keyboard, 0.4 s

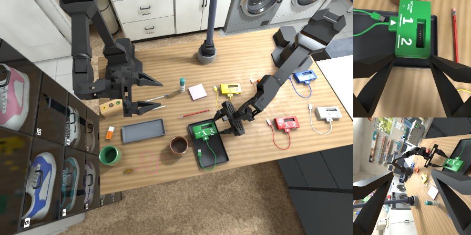R -69 434 247, 96 25 9, -17 84 -51, 66. L 162 704 229, -58 80 -17, -27 0 96, 54. Camera 748, -2 93 37, 100 3 0

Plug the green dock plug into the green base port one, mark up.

R> x1 L> d2 f13 s2 e2 x4
